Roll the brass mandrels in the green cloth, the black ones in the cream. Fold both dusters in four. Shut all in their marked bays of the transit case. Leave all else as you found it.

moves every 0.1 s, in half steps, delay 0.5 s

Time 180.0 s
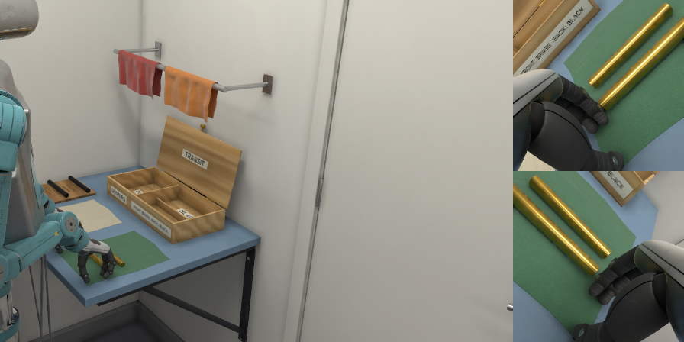C520 R406712585500600500571500570033t515522624i521570625m504570625e369658498 L376712621500600500422500438032t515477624i521430625m504429625e289652634

R506506502t500504500i500496500 L504506506t500495500i500504500m500504500
R506506502t500504500i500496500m500495500 L504504506t501495500i500505500m500505500
R505506504t500504500i500496500m500495500 L504504506t501495500i500505500
R505506504t500505500i500496500m500495500 L504506506t501495500i500505500m500505500
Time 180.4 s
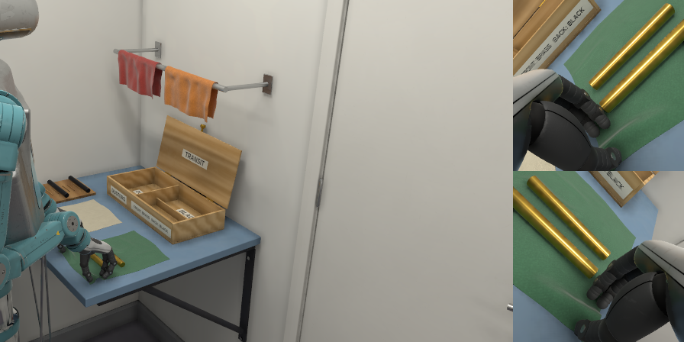C520 R407712586500600500571500570024t515526624i521565625m504565625e369658498 L377712621500600500422500438023t515472624i521435625m504434625e290652634

R504504501t500505500i500496500m500495500 L504504506t500495500i500505500m500505500
R504504501t500505500i500496500m500495500 Lt500495500i500505500m500505500
Rt500505500i500495500m500495500 L501506504t500495500i500506500m500505500
R502506501t500505500i500495500m500495500 Lt500495500i500506500m500505500
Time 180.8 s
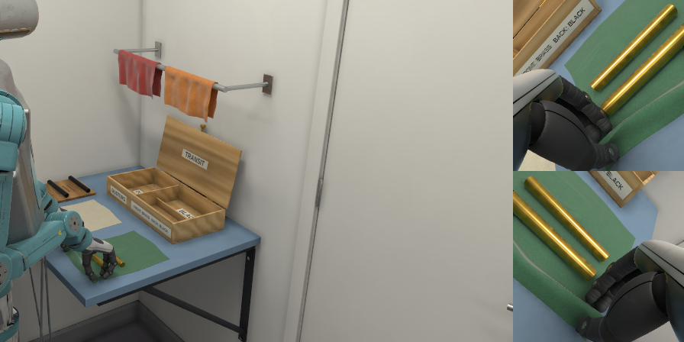C520 R407712587500600500571500570016t515529624i521560625m504560625e370658499 L378712622500600500422500438013t515468625i521440625m504440625e291653634

R500506500t500505500i500495500m500495500 Lt500494500i500506499m500505500
Rt500505500i500495500m500495500 Lt500497499i500507498m500505500
Rt500506500i500494499 L497506501t501489497i499510497m500503499
Rt500503499i500497499m500499499 L497506501t503474489i497519492m501507496
